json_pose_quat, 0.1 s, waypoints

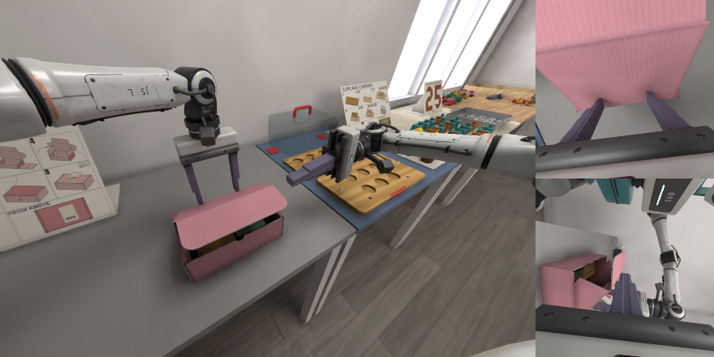R 436 -172 205, -22 96 -14, -3 14 99, 0. L 542 -6 120, 0 0 -100, -23 97 0, 89. Base. Camera 153 -25 439, 77 -24 -60, -29 -96 0
{"right": {"position": [0.436, -0.172, 0.205], "rotation": [0.075, 0.084, -0.751, -0.651], "gripper": 0.000}, "left": {"position": [0.542, -0.006, 0.120], "rotation": [0.001, 0.117, -0.993, 0.002], "gripper": 0.089}, "base": [0.000, 0.000, 0.000]}

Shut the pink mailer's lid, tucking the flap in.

{"right": {"position": [0.436, -0.173, 0.203], "rotation": [0.073, 0.086, -0.750, -0.652]}, "left": {"position": [0.543, -0.005, 0.118], "rotation": [0.001, 0.117, -0.993, 0.003], "gripper": 0.090}}
